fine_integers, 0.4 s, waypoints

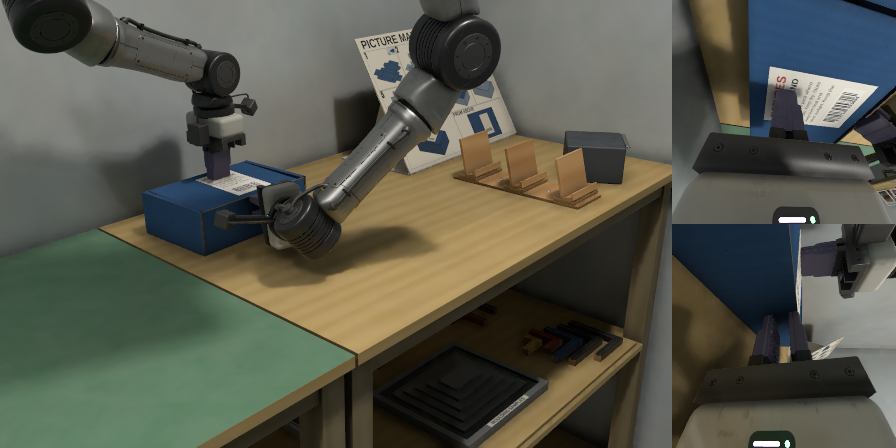R 288 -131 59, 99 0 -12, 12 5 99, 16. L 421 -101 87, 1 0 -100, -93 -38 -1, 0. Base. Camera -807 293 488, 83 -42 -37, -46 -89 -2
28812,-13128,5938,12610,13233,11125,1570,42060,-10101,8747,-25996,17479,-111,0,0,0,0

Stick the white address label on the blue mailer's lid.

28801,-13138,5890,12635,13265,11081,1537,37246,-11929,8278,-26065,17536,2,0,2,6,-1
